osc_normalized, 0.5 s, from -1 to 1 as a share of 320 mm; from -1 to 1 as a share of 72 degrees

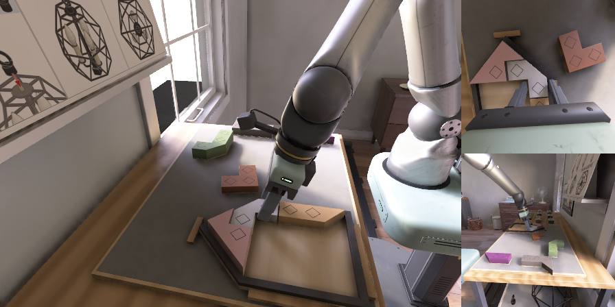R 424 343 47, 30 0 -95, 1 -100 0, 46. Base. Camera 394 724 392, 21 -83 -53, -97 -23 -2

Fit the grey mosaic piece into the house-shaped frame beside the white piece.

[0.040, -0.285, 0.120, 0.116, 0.011, 0.016, 0.05, 0.000, 0.000, 0.000]
